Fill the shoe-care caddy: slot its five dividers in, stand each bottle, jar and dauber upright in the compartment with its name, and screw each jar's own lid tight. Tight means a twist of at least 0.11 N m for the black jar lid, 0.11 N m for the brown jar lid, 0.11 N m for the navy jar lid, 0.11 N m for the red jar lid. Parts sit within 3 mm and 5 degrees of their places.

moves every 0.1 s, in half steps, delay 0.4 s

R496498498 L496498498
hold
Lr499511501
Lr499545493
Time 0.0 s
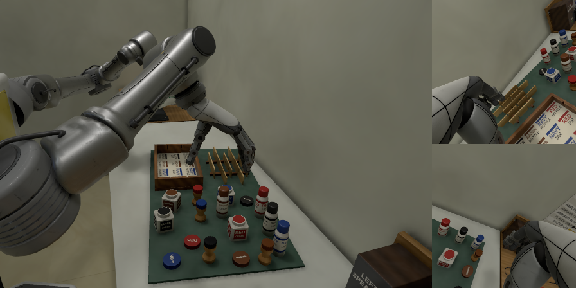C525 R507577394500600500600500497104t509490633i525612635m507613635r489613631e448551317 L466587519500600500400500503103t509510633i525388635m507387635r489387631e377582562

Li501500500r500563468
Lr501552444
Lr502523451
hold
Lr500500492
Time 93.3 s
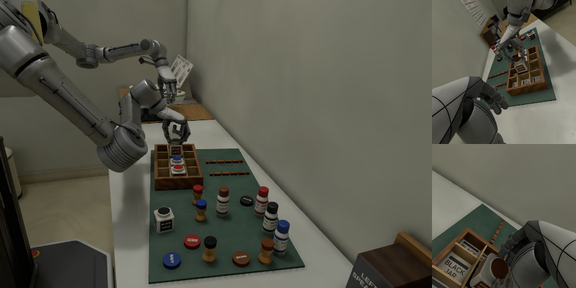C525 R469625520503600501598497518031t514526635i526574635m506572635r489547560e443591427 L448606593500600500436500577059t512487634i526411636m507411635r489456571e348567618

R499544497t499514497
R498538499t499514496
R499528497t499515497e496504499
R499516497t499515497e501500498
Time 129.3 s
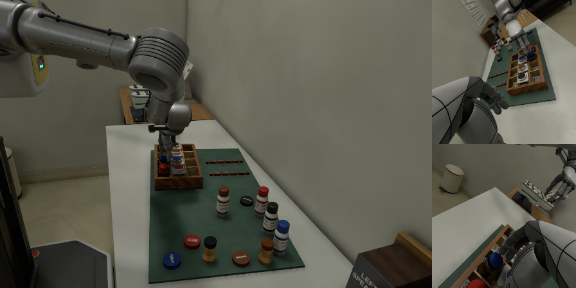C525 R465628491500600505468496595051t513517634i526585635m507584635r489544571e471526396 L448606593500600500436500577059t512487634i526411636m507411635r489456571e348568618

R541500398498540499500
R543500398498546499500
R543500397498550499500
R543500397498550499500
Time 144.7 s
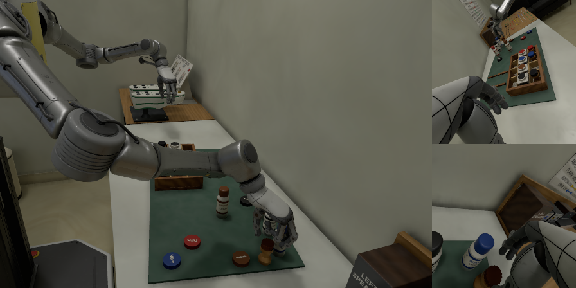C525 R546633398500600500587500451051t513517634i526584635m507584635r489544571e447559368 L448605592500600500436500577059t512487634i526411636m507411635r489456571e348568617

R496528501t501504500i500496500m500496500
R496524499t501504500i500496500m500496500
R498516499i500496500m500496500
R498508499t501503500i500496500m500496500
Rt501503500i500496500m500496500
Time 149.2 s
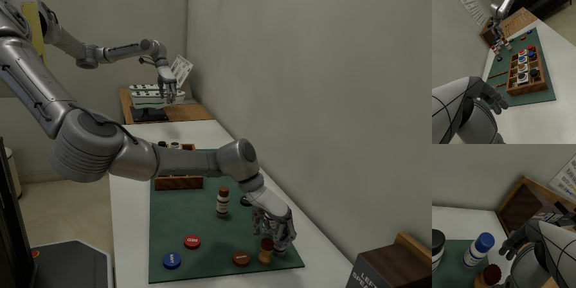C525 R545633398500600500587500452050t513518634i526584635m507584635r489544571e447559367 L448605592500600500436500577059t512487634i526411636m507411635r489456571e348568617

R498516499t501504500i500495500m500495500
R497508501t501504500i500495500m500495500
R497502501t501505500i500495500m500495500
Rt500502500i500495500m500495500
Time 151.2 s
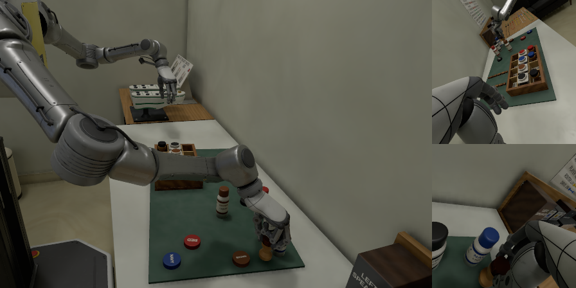C525 R545635399500600500587500452023t515532634i527571636m506569635r489545562e446562369 L448605592500600500436500577059t512487634i526411636m507411635r489456571e348568617

R438444580501474503500t501518495
R433458587499468502500t501519494e499484491
R430468590500464500500t501519494e500486494
R428474593502460501500t501518494e503490499
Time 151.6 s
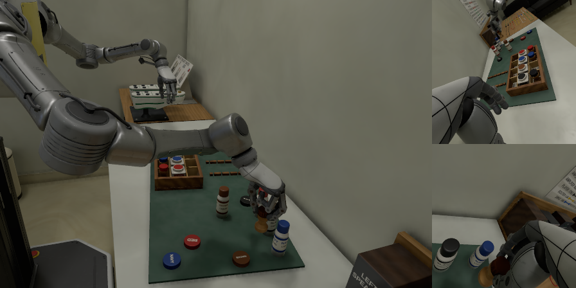C525 R539617407501600500591499459023t515532634i526571635m506569635r489546561e446553362 L448605592500600500436500577059t512487634i526411636m507411635r489456571e348568617

R427480593501456503500t501518494
R426484595501450503500t501518495
R428488595501444503500t501518495
R428492595501440503500t501518495
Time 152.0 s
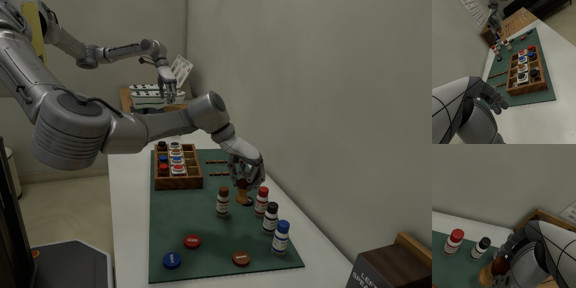C525 R524608427501600500599499484023t515532634i526571635m506569635r489546560e445548359 L448605592500600500436500577059t512487634i526411636m507411635r489456571e348568617

R428494595502438501500t501519495e514498514
R428496595502436501500t501519495
R426498595502436501500t501518494
R426498595501436503500t501518494
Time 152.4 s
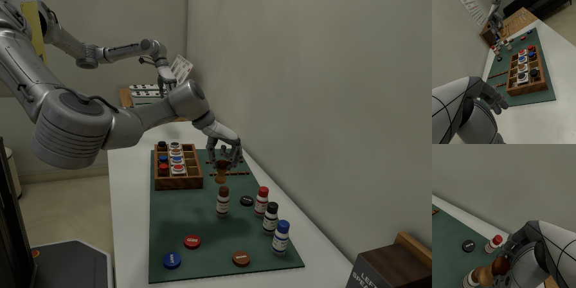C525 R511606444500600499599500517023t515531634i526571635m506569635r489546560e445548359 L448605592500600500436500577059t512487634i526411636m507411635r489456571e348568617

R426498595501438503500t501518494
R428498595502442501500t500518495
R428500595502446501500t500518495e537506556
R426502595502450501500t500518495e539506563
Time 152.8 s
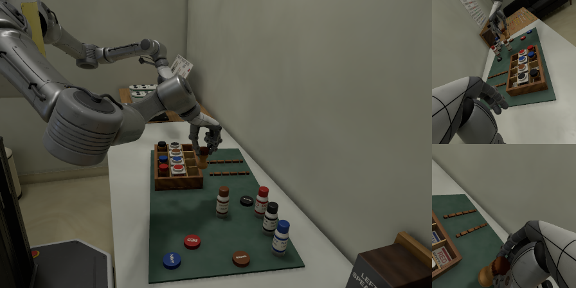C525 R495606466500600499578500562023t515531634i526571635m506569635r489546560e449549364 L448605592500600500436500577059t512487634i526411636m507411635r489456571e348568617

R426504595502454501500t500519495
R426510595502460501500t500519495
R428516593502464501500t500519494
R430524590501468503500t500518494
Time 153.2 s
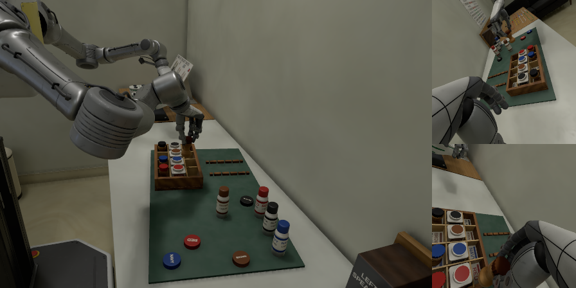C525 R480606485501600499549500587023t515531634i526571635m506569635r489546560e457550375 L448605592500600500436500577059t512487634i526411636m507411635r489456571e348568617

R434534585500474500500t500518494
R442554573500478500500t500518494
R455566556502482501500t500518495
R472564530502490501500t500518495
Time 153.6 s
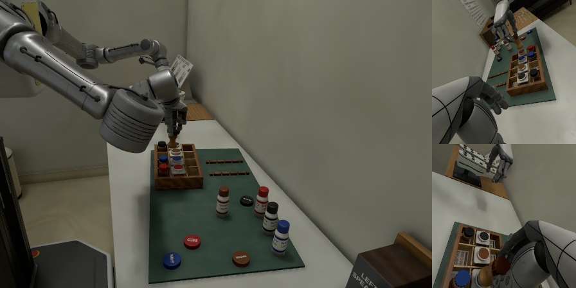C525 R467609502500600500527500596023t515531634i526571635m506569635r489546560e461555387 L448605593500600500436500577059t512487634i526411636m507411635r489456571e348568617

R488550509t500518495
R499528497t500518495
Rt500518495
Rt500519495
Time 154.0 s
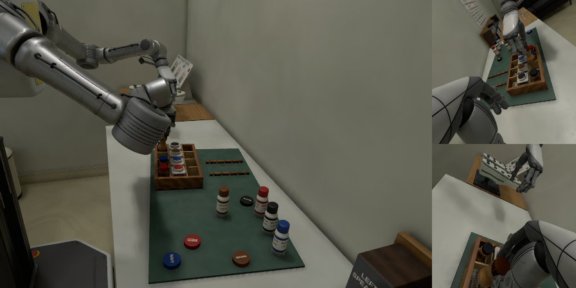C525 R456622517500600499512501599023t515531634i526571635m506569635r489546560e461566404 L448606593500600500436500577059t512487634i526411636m507411635r489456571e348568617

R499498497t500519495
Rt499518494
Rt499518494
R499498496t499518494
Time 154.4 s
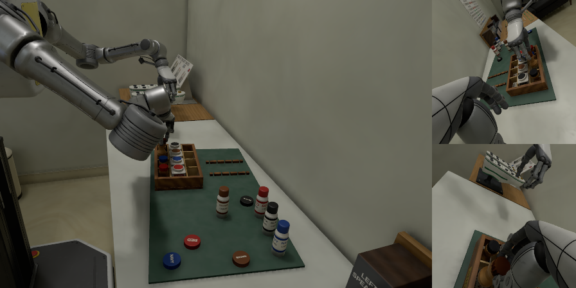C525 R456626517500600500512500599023t515531634i526571635m506569635r489546560e460568404 L448605593500600500436500577059t512487634i526411636m507411635r489456571e348568617

R500498494t499518495
Rt499518495
Rt499518495
Rt499519495
Rt499519495
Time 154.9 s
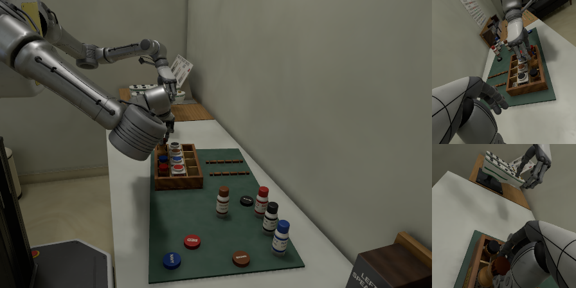C525 R456626517500600500512500599023t515531634i526571635m506569635r489546560e460568404 L448606593500600500436500577059t512487634i526411636m507411635r489456571e348568617

R499500497503500497500t499518494
R501502498506500494500t499518494
R501514498509500493500t499518494
R499528497t499518495
R497540497t499518495
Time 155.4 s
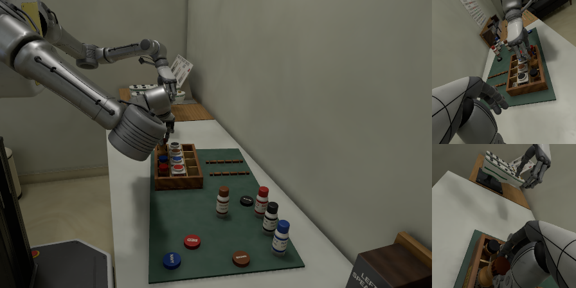C525 R456626517500600500512500599023t515531634i526571635m506569635r489546560e460568404 L448606593500600500436500577059t512487634i526411636m507411635r489456571e348568617

R499544497t499518495e490516505
R499542497t499518495
R499530497t498519495
R499516497t498519495
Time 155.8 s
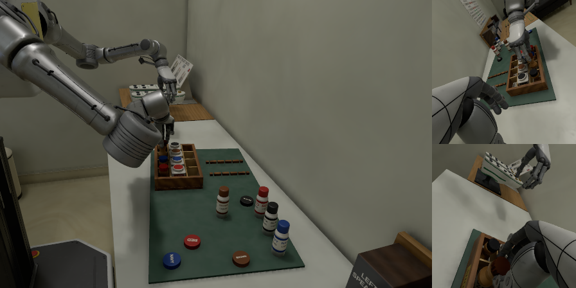C525 R457629517504600504512495599023t515531634i526571635m506569635r489546560e457572402 L448605593500600500436500577059t512487634i526411636m507411635r489456571e348568617

Rt498519494
Rt498518494i498488497
R499502497t498518494
Rt498518495
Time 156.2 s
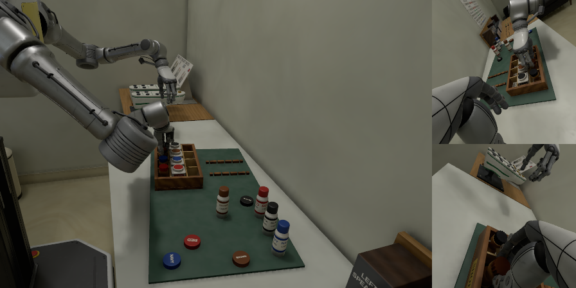C525 R457637517504600504512495599023t515531634i526571635m506569635r489546560e454576403 L448606593500600500436500577059t512487634i526411636m507411635r489456571e348568617

Rt499509498i499494499m500496499
R499504496t500500501i500500499m500500501
Rt500499500i500501500m500501500
hold
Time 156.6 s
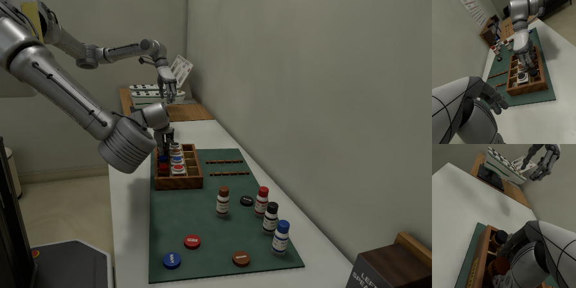C525 R457637517504600504512495599023t515532634i526571636m506569635r489546560e454576403 L448606593500600500436500577059t512487634i526411636m507411635r489456571e348568617

Rt500500499i500501500m500501499
Rm500501500
R499500497t499497500i500504500m500505500
R499496497t499496500i499504500m500505500
R499484497
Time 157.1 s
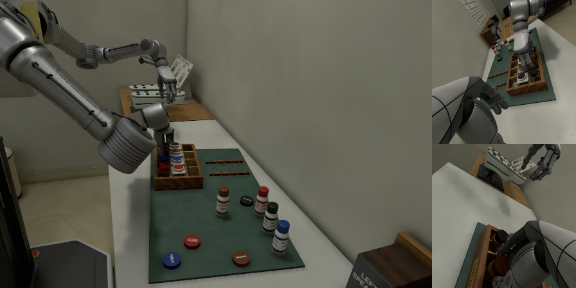C525 R457638517504600504512495599027t515529634i526574636m506571635r489546560e454576403 L448606593500600500436500577059t512487634i526411636m507411635r489456571e348568617

R499464497i500499500m500501500r500498504
R510448484500502500500i500498500r500497507
R526438463500506500500r500497507
R547444438499512502500r500499506
